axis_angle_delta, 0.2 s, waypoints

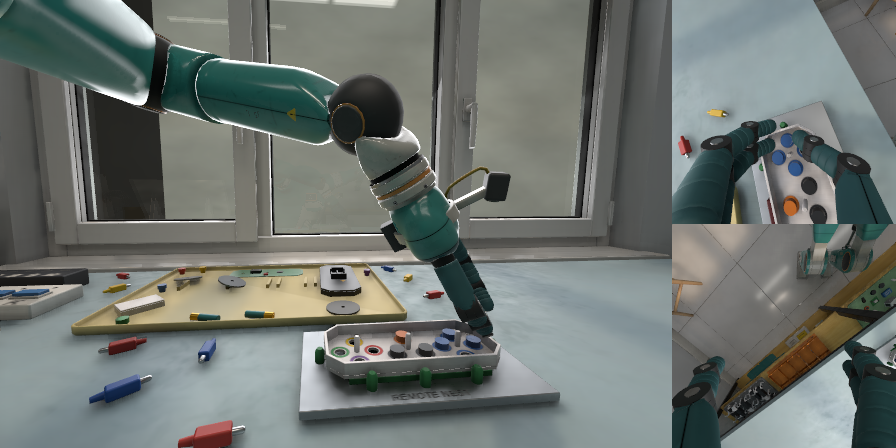R 347 -270 237, 0 0 -100, 0 100 0, 126, tips 0 -75 146, 12 74 147, -12 74 147. L 479 84 60, 36 -40 -84, -91 -34 -23, 17, tips 0 17 146, 12 -16 147, -12 -17 147. Base. Head 34 6. Camera 163 52 182, 82 56 -10, 56 -83 0

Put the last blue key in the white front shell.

left position: -0.1 0.7 0.4; rotation: 0.59 0.60 0.55 4.6; gripper: 2.2; thumb: 0.0 0.3 0.0; index: 0.0 -0.3 0.0; middle: 0.0 -0.2 0.0
base: 0.0 0.0 0.0
